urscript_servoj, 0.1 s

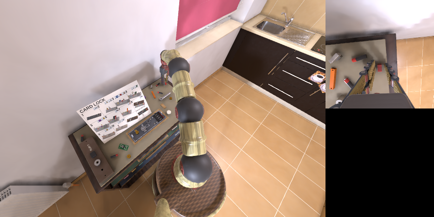R joints 21 58 14 49 0 59 -30, 776 -283 42, 0 0 -100, 16 -99 0, 30. Torso joints 253. Base. Camera 43 154 901, 47 -26 -85, -49 -87 0
servoj([0.3638, 1.0170, 0.2374, 0.8551, -0.0009, 1.0290, -0.5279])
rq_move(197)
set_torso([0.253])
set_base([0.000, 0.000, 0.0000])

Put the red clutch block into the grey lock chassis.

servoj([0.3633, 1.0183, 0.2402, 0.8563, -0.0006, 1.0230, -0.5279])
